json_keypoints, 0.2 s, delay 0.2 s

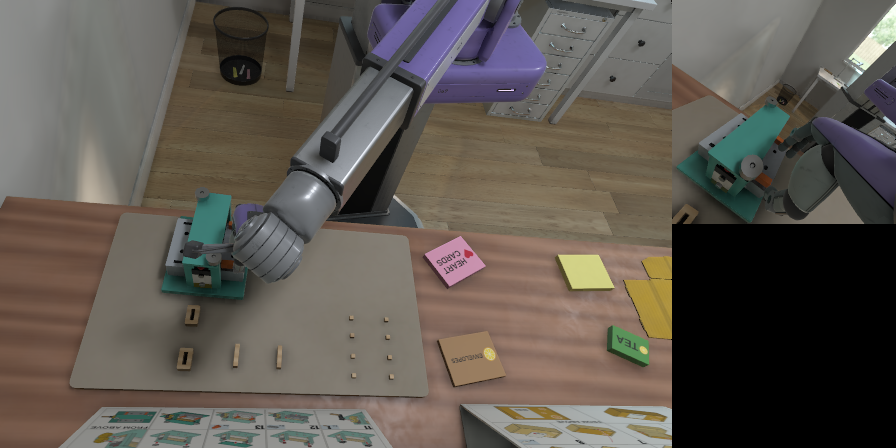R 400 -470 106, -5 -13 -99, -98 19 2, 51, tips 15 15 122, 24 81 123, 6 80 123, -9 31 79, -18 32 70. Base. Camera 800 -519 766, -53 27 -81, 23 96 18
{"arm": {"points": [405.2, -454.2, 225.1, 434.4, -476.5, 105.6, 365.2, -463.1, 107.0], "thumb": [14.9, 15.1, 121.7], "index": [23.7, 81.1, 122.8], "middle": [6.3, 80.2, 122.8], "ring": [-8.8, 31.4, 78.7], "little": [-18.1, 32.1, 70.3]}, "base": [0.0, 0.0, 0.000]}

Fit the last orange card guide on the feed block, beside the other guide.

{"arm": {"points": [388.5, -427.1, 264.4, 417.2, -449.4, 144.8, 348.6, -436.0, 146.3], "thumb": [14.4, 15.5, 121.7], "index": [23.7, 80.6, 122.8], "middle": [5.9, 79.6, 122.6], "ring": [-8.7, 31.3, 78.0], "little": [-18.3, 32.6, 71.2]}, "base": [0.1, 0.2, 0.000]}
